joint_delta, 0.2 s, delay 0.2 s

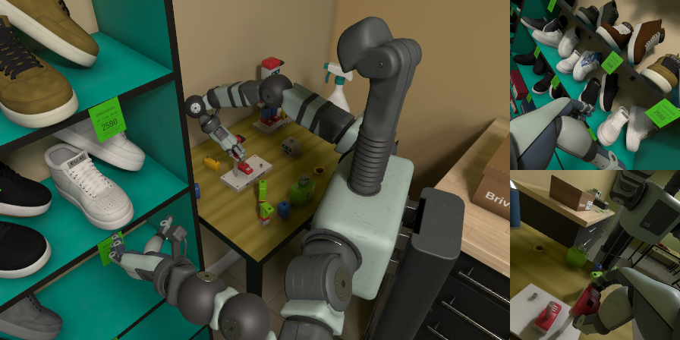R joints 110 11 1 51 -45 -106 -108, 492 -279 143, -15 -34 -93, -91 42 -1, 47, tips 12 8 105, 19 67 105, 5 68 105, -8 35 47. L joints 147 104 100 139 72 -13 41, 375 305 436, 55 -82 -12, -77 -56 30, 81, tips 13 10 103, 18 -89 104, 3 -89 105, -11 -90 102. Torso joints 819. Base. Camera 8 647 986, 31 -68 -66, -91 -42 1

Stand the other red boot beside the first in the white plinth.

R488480451486480508440486t501517498i499490499m500491498r500500500 L500499501500501499500500 B500500500
